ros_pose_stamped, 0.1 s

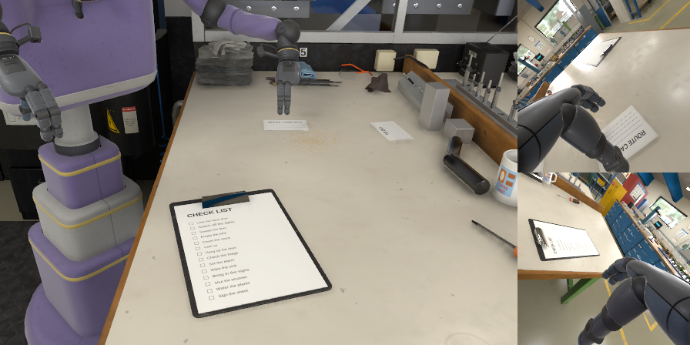R 449 -240 1057, 0 0 -100, 100 0 0, 83, tips 17 -11 104, 26 92 107, 7 92 107. L 437 423 916, 1 -1 -100, -71 71 -1, 83, tips 17 11 104, 26 -92 107, 7 -92 107. Camera 1205 -492 1361, -59 64 -49, 72 69 1
right_pose: {position: {x: 0.4486, y: -0.2403, z: 1.0572}, orientation: {x: -0.707, y: -0.707, z: 0.001, w: 0.000}}
right_gripper: {position: 0.0826}
right_thumb: {thumb_x: 0.0167, thumb_y: -0.0108, thumb_z: 0.1042}
right_index: {index_x: 0.0263, index_y: 0.0917, index_z: 0.1066}
right_middle: {middle_x: 0.0072, middle_y: 0.0918, middle_z: 0.1066}
left_pose: {position: {x: 0.4367, y: 0.4232, z: 0.9158}, orientation: {x: -0.382, y: 0.924, z: -0.005, w: 0.004}}
left_gripper: {position: 0.0826}
left_thumb: {thumb_x: 0.0167, thumb_y: 0.0108, thumb_z: 0.1042}
left_index: {index_x: 0.0263, index_y: -0.0918, index_z: 0.1066}
left_middle: {middle_x: 0.0072, middle_y: -0.0918, middle_z: 0.1066}

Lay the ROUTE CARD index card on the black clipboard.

right_pose: {position: {x: 0.4527, y: -0.2697, z: 1.0545}, orientation: {x: -0.707, y: -0.707, z: 0.001, w: 0.000}}
left_pose: {position: {x: 0.4560, y: 0.4316, z: 0.8981}, orientation: {x: -0.362, y: 0.932, z: -0.005, w: 0.003}}
